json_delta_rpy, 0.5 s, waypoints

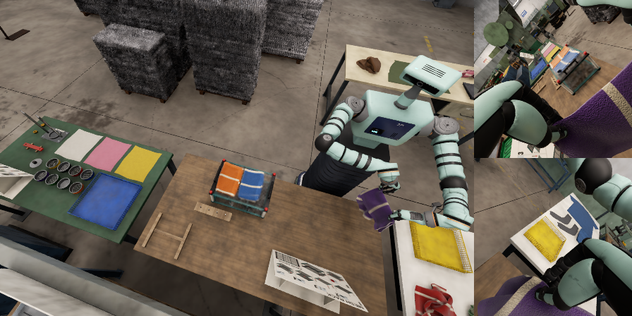R 386 29 1209, 0 0 -100, -1 100 0, 4, tips 13 24 105, 18 40 105, 2 41 106. L 547 34 1238, 0 -16 -99, -3 99 -16, 1, tips 12 -30 104, 15 -43 106, 4 -45 105. Base. Camera 1000 -600 2125, -51 -14 -85, -31 95 2

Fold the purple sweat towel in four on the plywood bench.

{"right": {"position": {"x": 0.1, "y": -0.2, "z": 0.5}, "grip": 0.00, "thumb": {"thumb_x": 1.7, "thumb_y": 23.7, "thumb_z": -8.2}, "index": {"index_x": -2.2, "index_y": -14.6, "index_z": -7.3}, "middle": {"middle_x": 1.7, "middle_y": -8.1, "middle_z": -4.3}}, "left": {"position": {"x": -15.9, "y": 3.9, "z": 40.1}, "rotation": {"roll": -12.9, "pitch": -0.5, "yaw": -0.5}, "grip": 0.00, "thumb": {"thumb_x": 3.1, "thumb_y": -21.1, "thumb_z": -8.8}, "index": {"index_x": 1.5, "index_y": 15.2, "index_z": -6.8}, "middle": {"middle_x": 0.1, "middle_y": 7.6, "middle_z": -3.8}}, "base": {"forward": -0.1, "left": -0.1, "turn_left": 0.0}}
